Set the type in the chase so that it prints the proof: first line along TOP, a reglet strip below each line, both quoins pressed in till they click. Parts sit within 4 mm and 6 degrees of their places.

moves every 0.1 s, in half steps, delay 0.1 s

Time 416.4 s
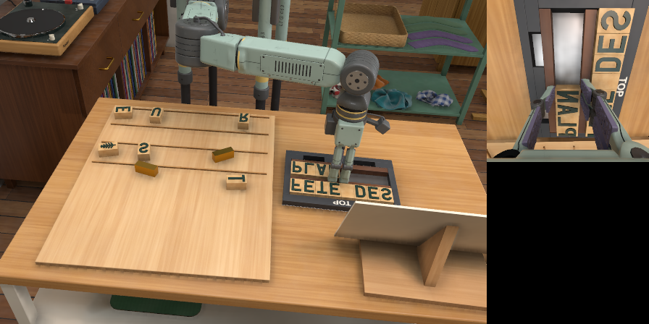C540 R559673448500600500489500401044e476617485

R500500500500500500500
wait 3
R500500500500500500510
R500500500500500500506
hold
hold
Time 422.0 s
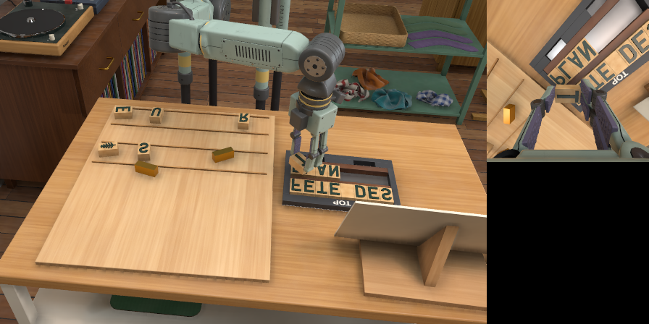C540 R540661444500600509555508417044e462611488

R610506508505584507500
R599508509505576507500
R576508506503558505500
R549506504502538504500
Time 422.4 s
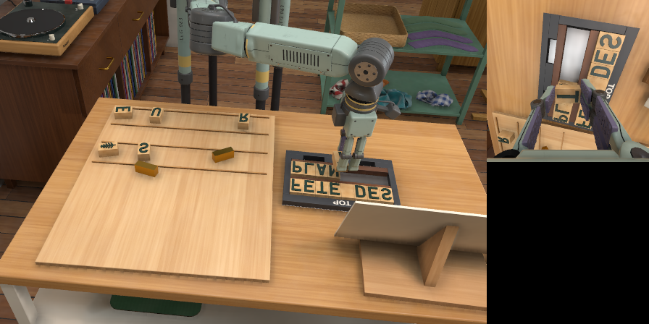C540 R563662446501599513501513401044e484611487

R523512501502520501500
R507518501
R500518497
R498512499
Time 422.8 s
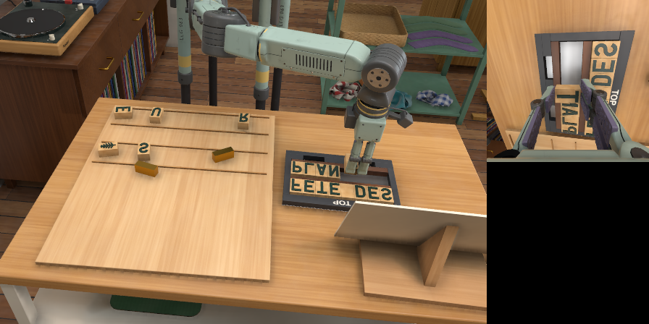C540 R567665446501599514488514402044e491612487

R500506500
hold
hold
hold
R499512502
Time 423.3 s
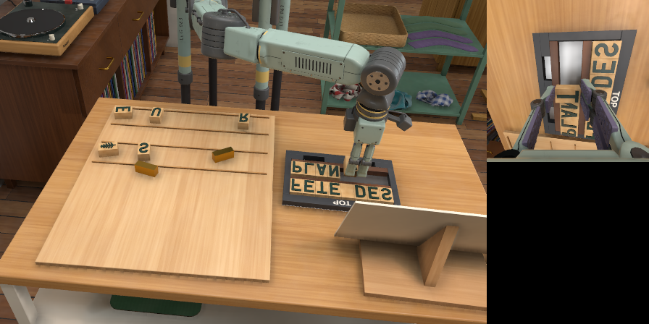C540 R567666446501599514488514402044e491613487

R497524500500498500500
R497522497
R498512493498500499500
R497506497492500501500
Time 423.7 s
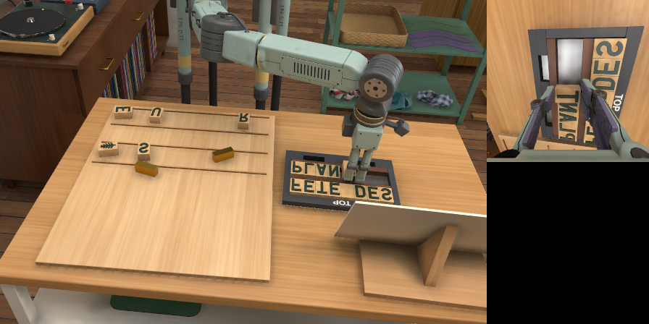C540 R567669446501599514489514402044e490615486

R496508502486500501500
R496512505480500502500
R495514506482500503500
R493514505489500501500
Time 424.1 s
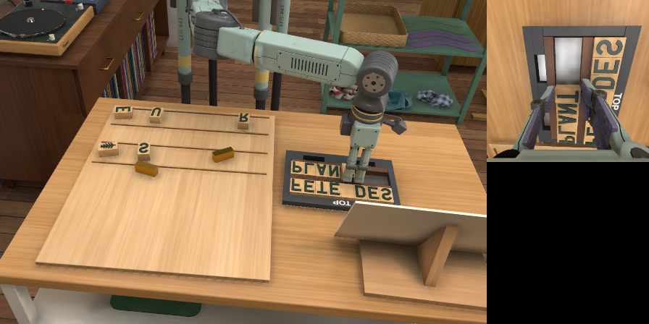C540 R566671447500600503489503401044e486613486

R493510502
hold
R499502502
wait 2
R500502500502500501510
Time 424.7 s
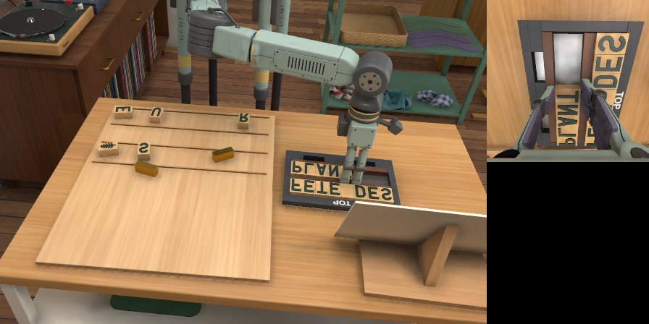C540 R565673447501600500489500401044e483612486

R500502500502500501506
hold
R500500500
R500494500
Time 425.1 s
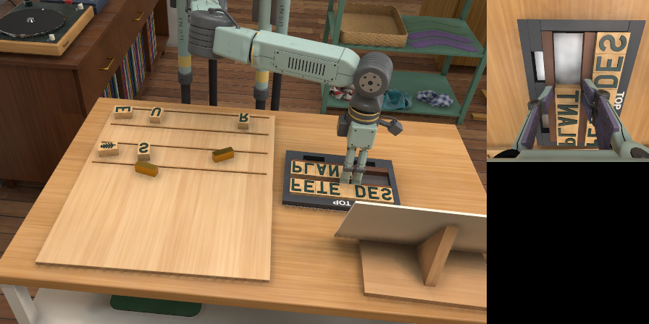C540 R565673447500600501489501401050e484612486

R500482500
R492466504500502500504
R477454509499506502500
R452458517499514502500
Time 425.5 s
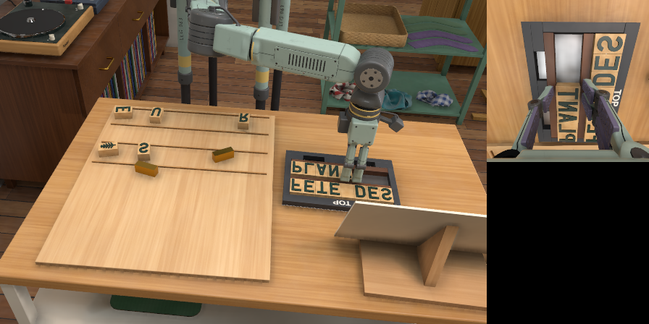C540 R565670447500600501489501401051e483611486

R426474530500522500500
R404488537501526498500
R389494543500530500500e380484523
R384492546502532501500e376500527
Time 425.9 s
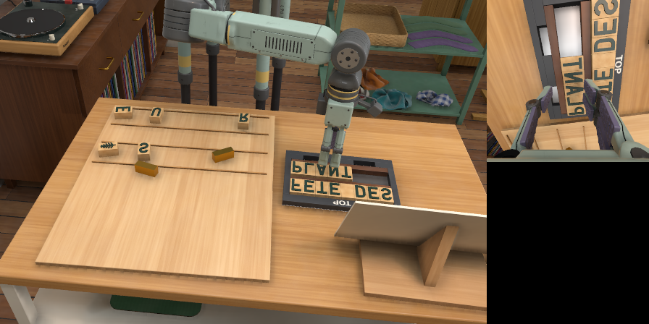C540 R551664453500600500475500403054e467604489

R381492547503534500500e380500535
R382494545503532500500e385492548
R381496547502532501500
R379496548502534501500e391510560
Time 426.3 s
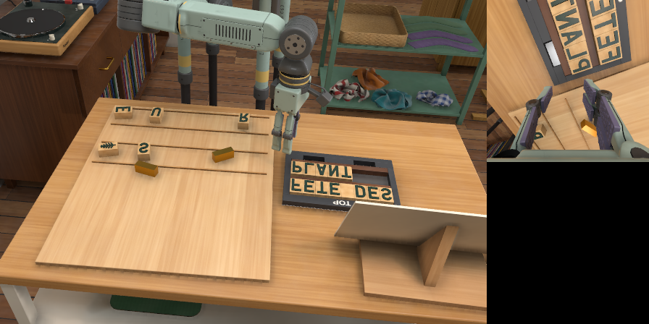C540 R526662462501600499454500411054e442603496

R381496547502534501500e394528562
R382498545503532500500
R381500547504532501500
R382498545503532503500
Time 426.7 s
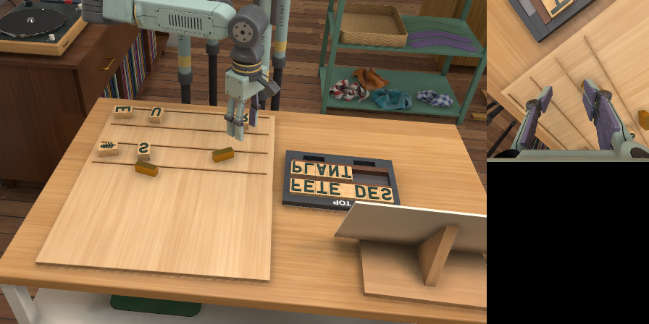C540 R501661472501600499434500425055e419606511

R382498545502532501500
R381496547502532501500
R382496545502532501500
R382496545502534501500
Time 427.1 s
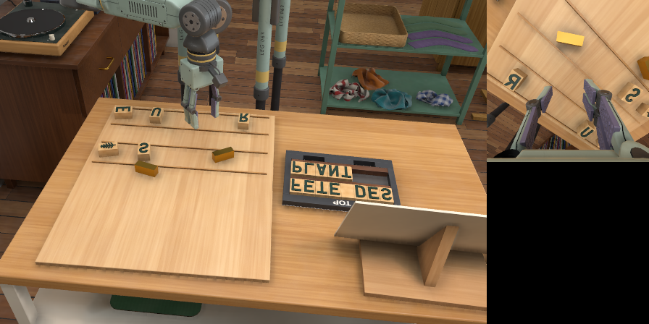C540 R476661481500600499419500442055e402606533

R381498547502534501500e458502626
R381498547502532501500e468502627
R381500547502532501500
R389500543500530500500
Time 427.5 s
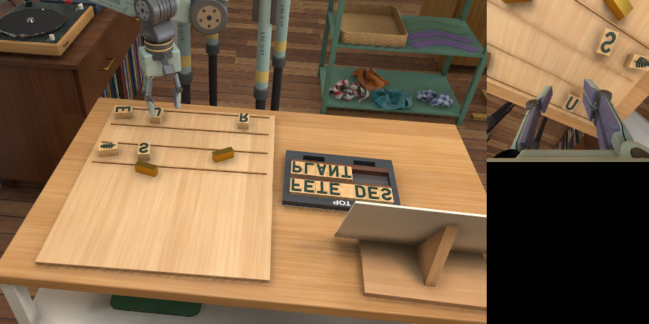C540 R451660491500600500407500463055e392607559

R394500540502528501500
R409500534502524501500
R436500524502518501500
R464506515502510501500
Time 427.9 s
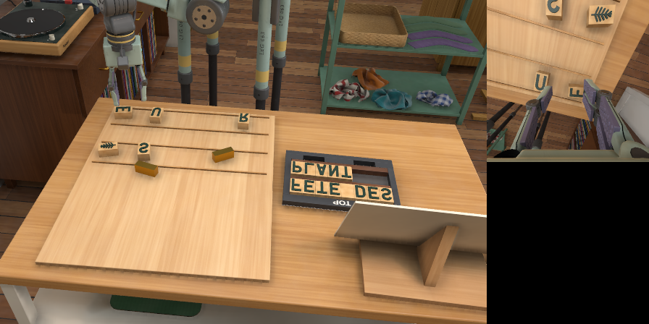C540 R430660499500600500402500482055e390611580

R486516504
R497520500
R500516500
R500508500
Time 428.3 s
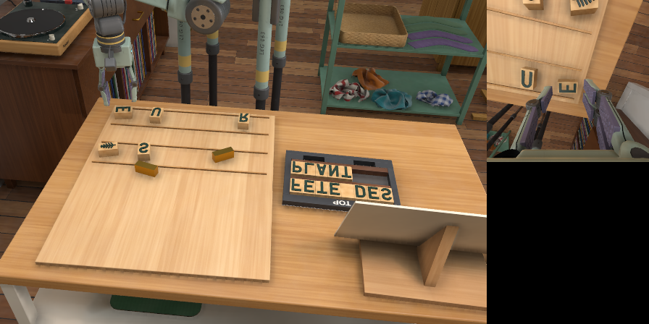C540 R425663501500600500401500487055e390612584

hold
hold
hold
R502514501500502500500
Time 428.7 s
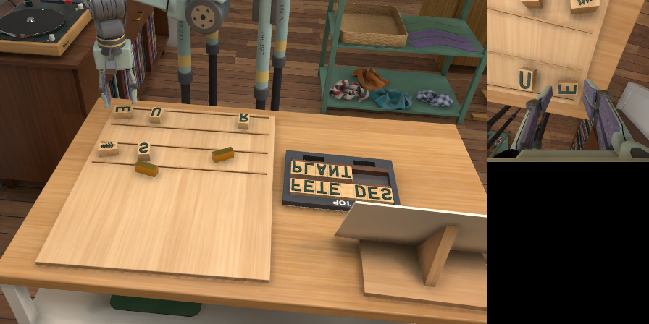C540 R425664501500600500401500487055e390613584

R502528501
R500532500
R500528500
R500522500
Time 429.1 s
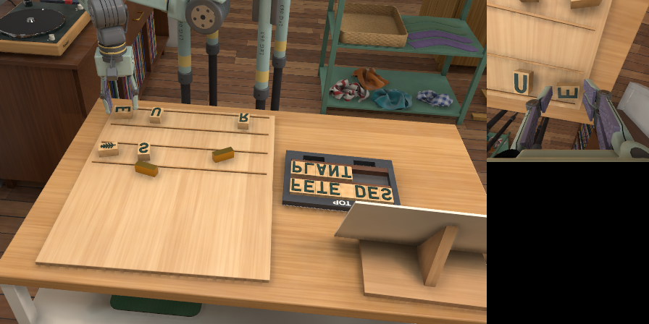C540 R425669501500600500401500488055e390615584

R500514500500500500485
R500508500
hold
hold
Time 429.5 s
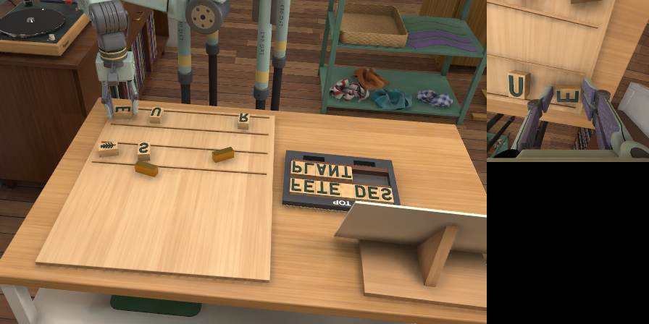C540 R425672501500600501401500488048e389616584

hold
hold
R500496500498500499493
R500480500498500499504
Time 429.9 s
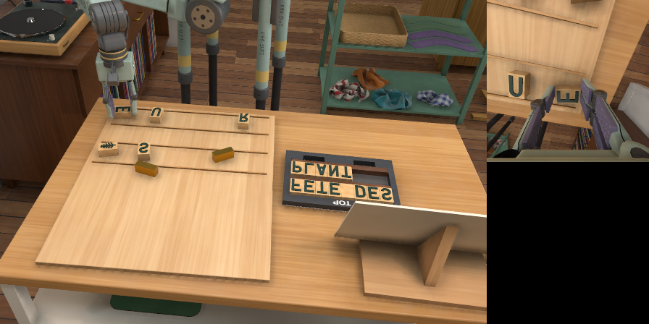C540 R425672501500600500401500488044e389616584

R504462498
R518454494502496501500
R536456485502490501500
R564470476503484500500
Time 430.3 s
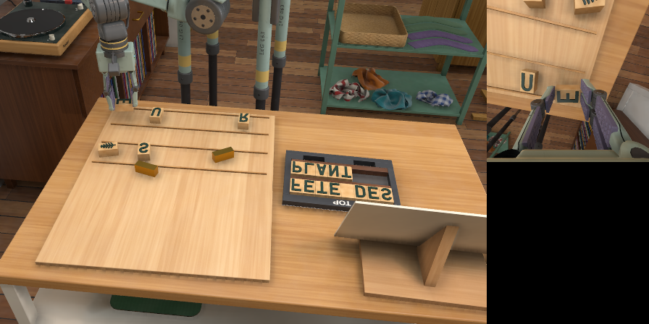C540 R428664500500600500401500486044e390613583

R592486464503476500500
R611492457503470500500
R622494453503468497500
R625492453503470497500
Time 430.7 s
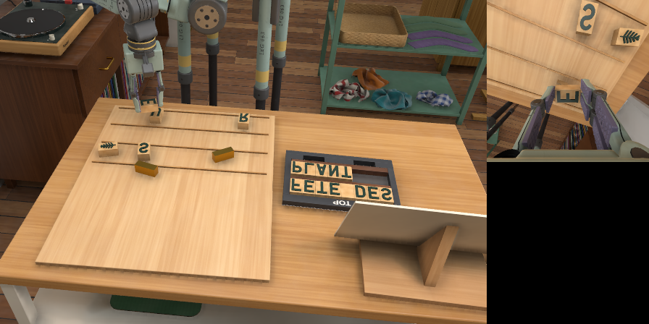C540 R447661493499600502405500468044e391607565

R625494453503468497500
R623496452503468497500
R626496451503468497500
R625496453503468497500
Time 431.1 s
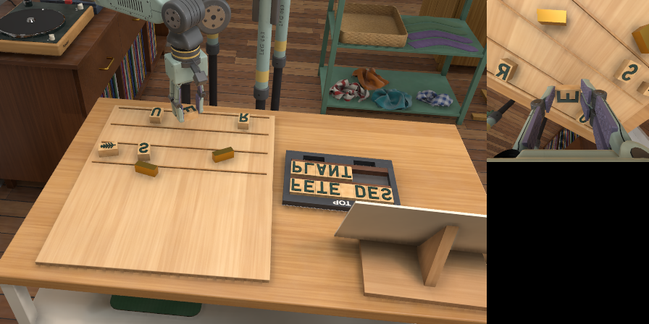C540 R474660483500600505415503447044e400603538

R625498453501468496500e579506386
R627500450501468496500
R627500450501468496500
R623500452501468496500
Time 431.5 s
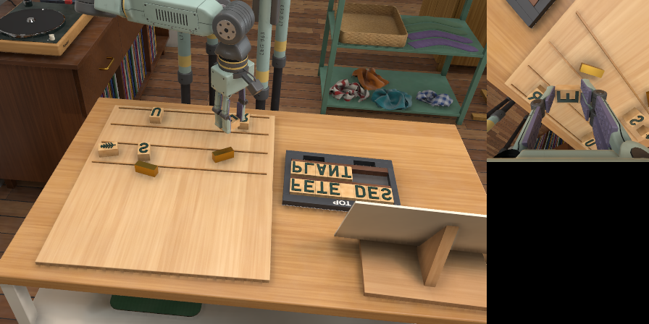C540 R500659473500600508430506429044e418603513

R623502452501468496500
R623506452501468496500
R626506451501468496500
R625506450501468496500
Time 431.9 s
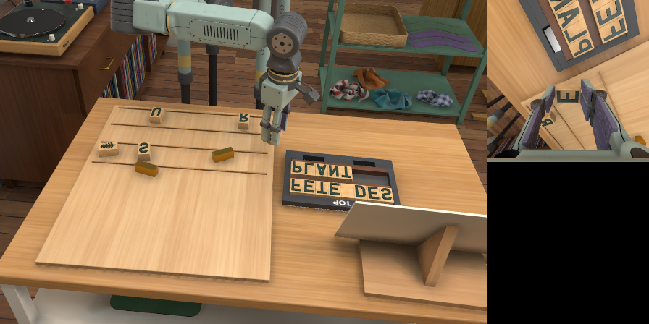C540 R527660464501599510448509415044e441605496

R622506450501468496500
R625508450501468496500
R625510450499468494500
R616510454499470494500
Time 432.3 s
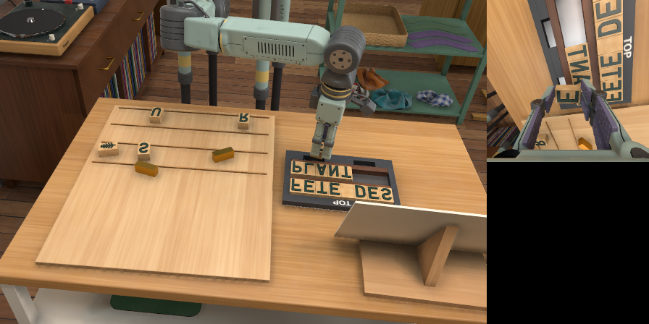C540 R553661454500599513470512405044e469609487

R601508459499474494500
R576506467501480496500
R550506477500486497500
R523512485
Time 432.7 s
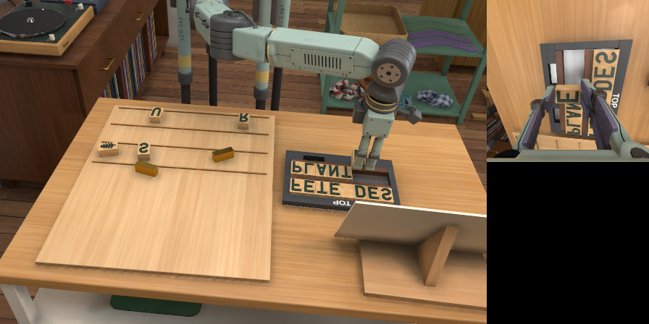C540 R572662447501599515487515402044e495614487

R506520492
R497520497
R497514497
hold
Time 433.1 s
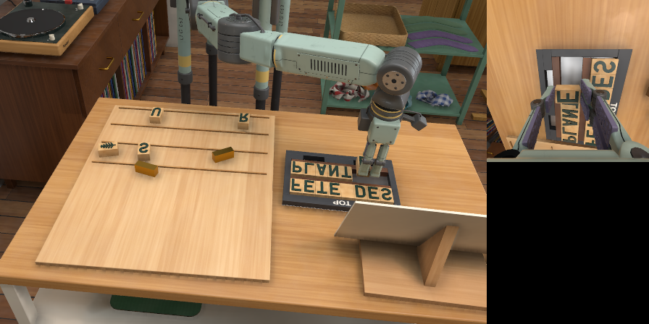C540 R574665446501599514489514402044e500616488

hold
hold
R498512499
R498524499
R498522496
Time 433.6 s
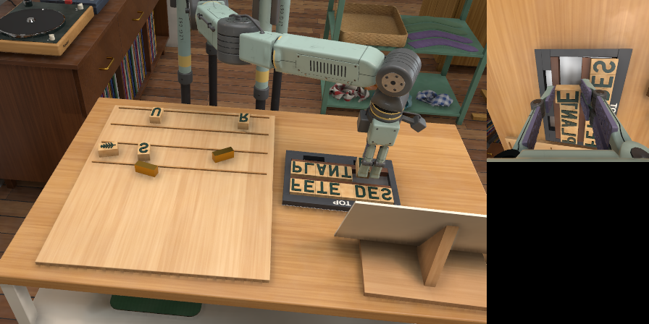C540 R574666445501599514489514402044e499617488

R497512495498500499500
R495506496492500501500
R496508502485500503500
R495514503482500503500
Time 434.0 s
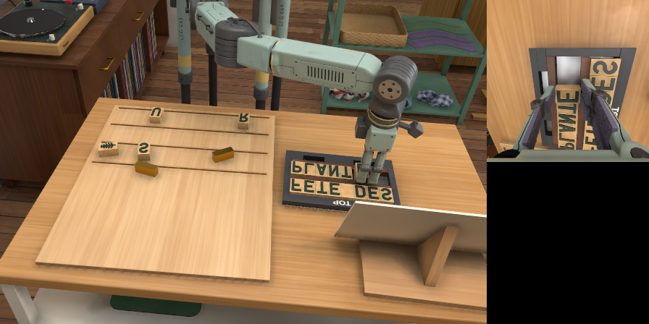C540 R574670445502599512489512401044e498618487

R493518505482500503500
R495514503489500501500
R493508502494500501500
R497504500
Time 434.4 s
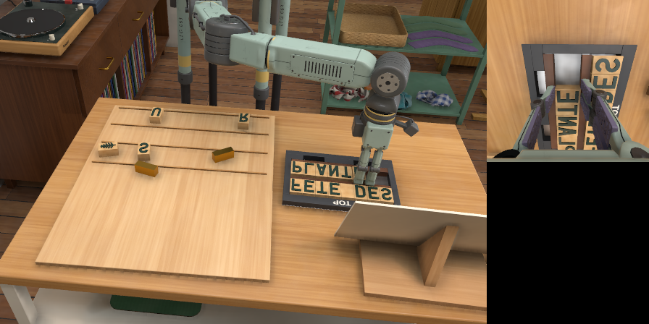C540 R573673446500600500489500401044e492616486

hold
hold
R498502499500500500510
R498502499500500500506
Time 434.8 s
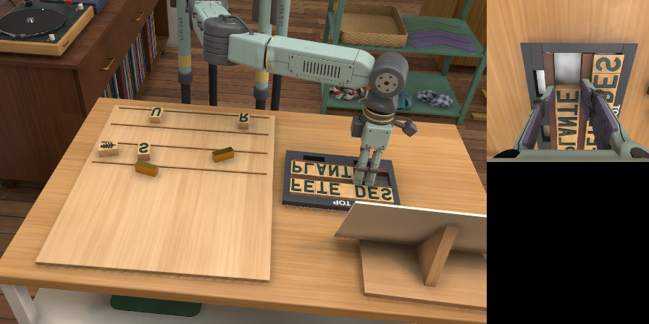C540 R572673446500600500489500401044e492616486

hold
hold
R500494500
R500482500
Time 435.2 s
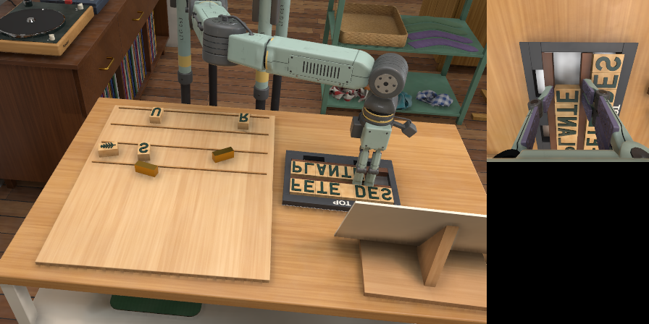C540 R572673446500600500489500401051e491616486

R490466502500500500504
R475454505
R450456508500498500500
R420472512500494500500
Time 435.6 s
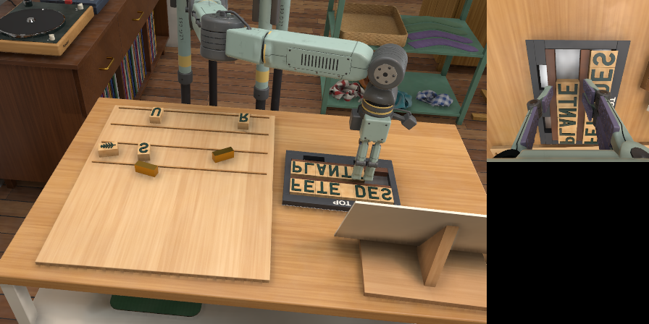C540 R570667446500600500489500401055e489613486

R396488515501494498500
R381492515503494500500
R374492517502494501500
R370492519502492501500
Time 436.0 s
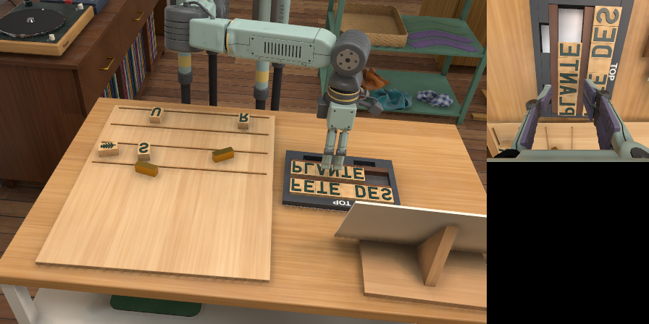C540 R550663449500600499493499400054e468609487

R370494519502492501500
R371496518502492501500
R373498519503494500500
R371500521503494500500
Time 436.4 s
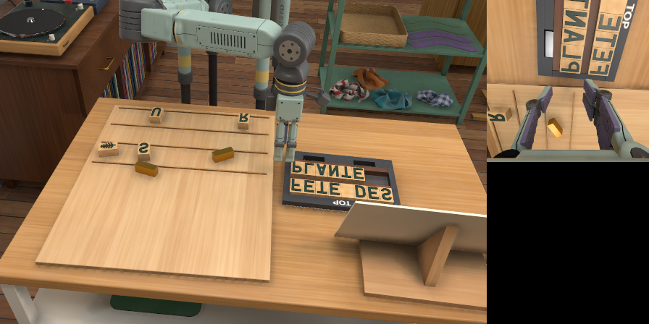C540 R523661453500600499498499400054e443608494

R373498519502492501500
R371496518502492501500
R374496517502492501500
R371498518502494501500
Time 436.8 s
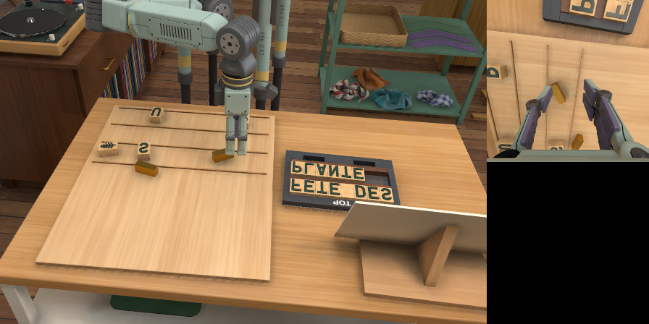C540 R496661457500600499503499400055e421609507

R371498518502494501500
R373498519502492501500
R379498517502492501500
R385500516502494501500
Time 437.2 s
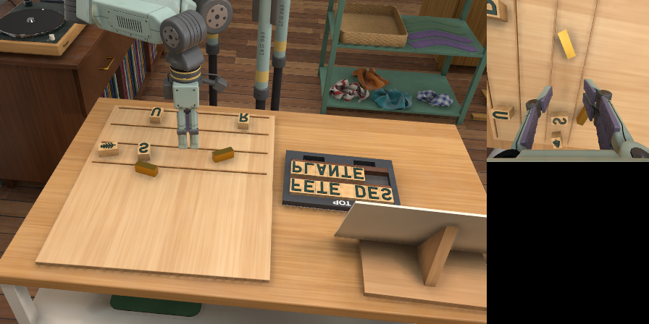C540 R469660460500600499509499400054e406612524

R406500513502496501500
R433500509
R462506505500498500500
R486516501
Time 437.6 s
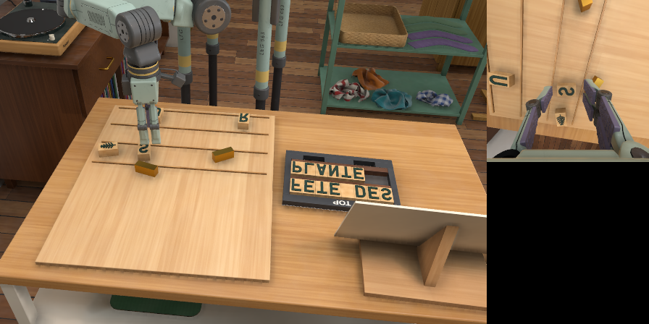C540 R449660463500600500512500401054e398614536

R497520500
R503516500
R500508500
R500502500
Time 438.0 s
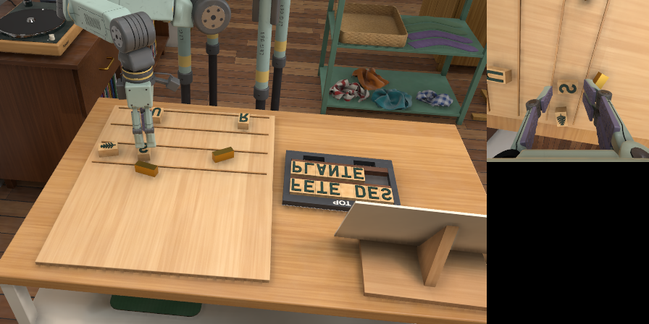C540 R447663463500600500513500401055e397616537

hold
hold
R500514500
R500528500e497520497
R500534500
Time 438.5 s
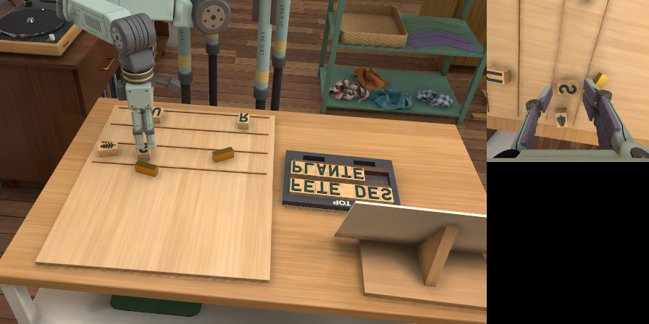C540 R447665463500600500513500401054e397617537

R502530501
R500524500
R500514500500500500485
R500506500
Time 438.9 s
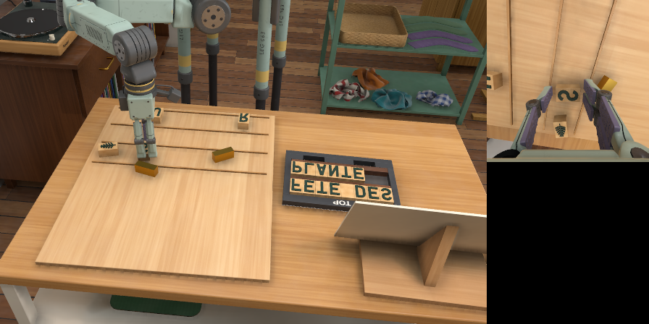C540 R447671463500600500513500401055e396621537

hold
hold
hold
hold
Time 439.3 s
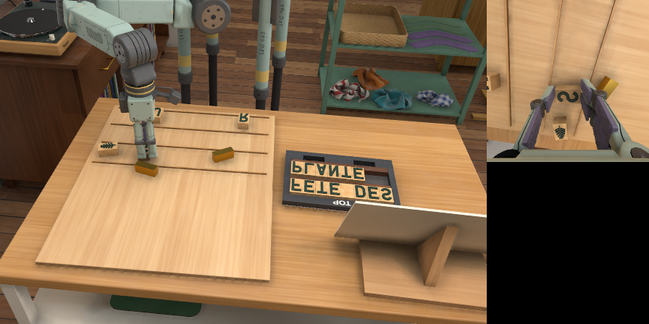C540 R447672463500600500513500401045e396621537

R500498500500500500493
R500480500500500500504
R503462500
R517454498
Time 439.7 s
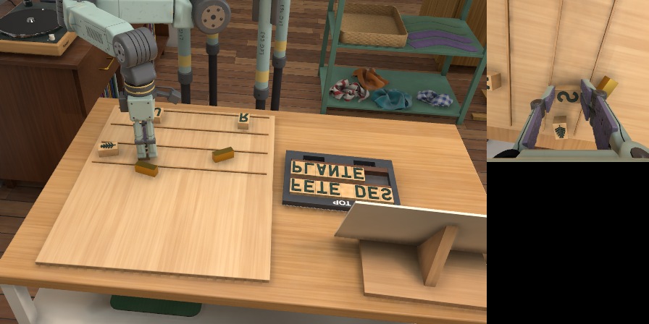C540 R447670463500600500513500401044e396620537

R535458495502502501500
R563470490
R590484486503504500500
R609492484503506500500
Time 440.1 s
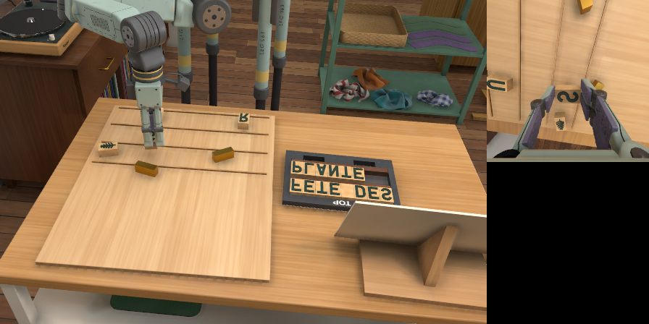C540 R455662462500600500512500401044e399615532

R617494481503506500500
R622492482504506498500
R625494481504506498500
R623494483503506500500
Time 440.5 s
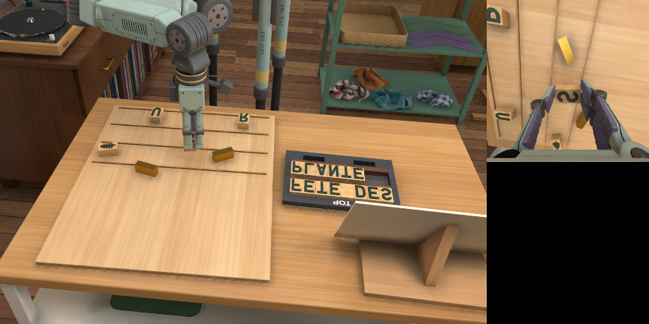C540 R479660459500600503507503400044e412611516

R622496482503508500500
R623496483503508500500
R623498483503506500500
R622500482501506498500
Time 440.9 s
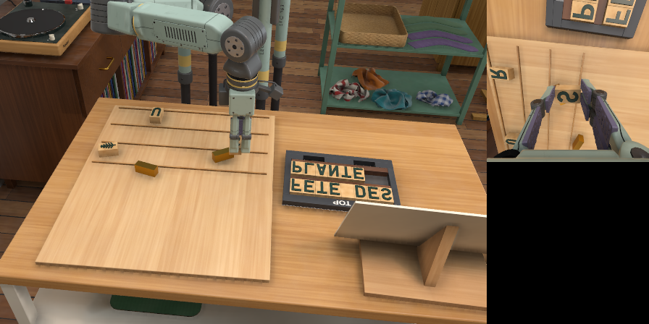C540 R505659455500600507502507400044e430608501

R625502481501506498500
R622504482501506498500
R622504482503506500500
R622506482503506500500
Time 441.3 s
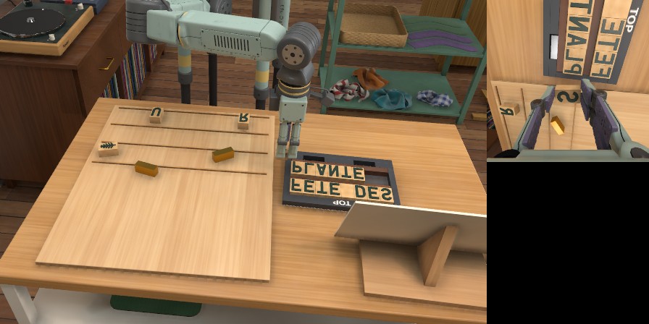C540 R531659452500600509498509400044e453608491

R625508481501506498500
R623508480501508498500
R620508480501508498500
R616508482501506498500
